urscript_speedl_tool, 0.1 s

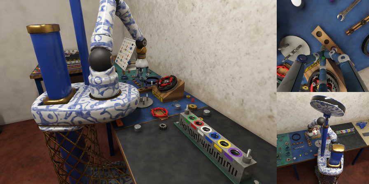R 12 395 1096, 0 100 0, 75 0 66, 5, tips 0 -10 146, 10 6 146, -9 5 147. Base. Camera 509, -2 41 91, 100 4 0

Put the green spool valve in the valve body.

speedl(in_tool([-0.252, -0.077, -0.070, 0.04, -0.06, -0.35]), a=5)
rq_move(255)
set_thumb([0.000, 0.011, -0.010])
set_index([-0.020, -0.010, -0.010])
set_middle([0.011, -0.010, -0.010])
set_base([0.000, 0.000, 0.00])
